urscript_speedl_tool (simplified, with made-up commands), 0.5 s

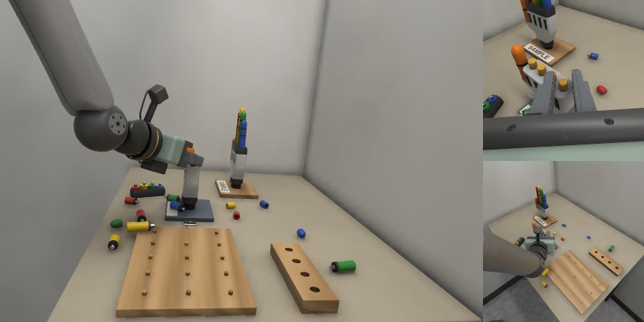R -86 156 721, 54 34 77, 82 0 -57, 19. Base. Camera 281, 2 20 98, 100 -10 0

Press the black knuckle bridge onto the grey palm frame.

speedl(in_tool([0.013, -0.007, -0.051, -0.01, -0.03, 0.02]), a=5)
rq_move(210)
set_base([0.000, 0.000, 0.000])
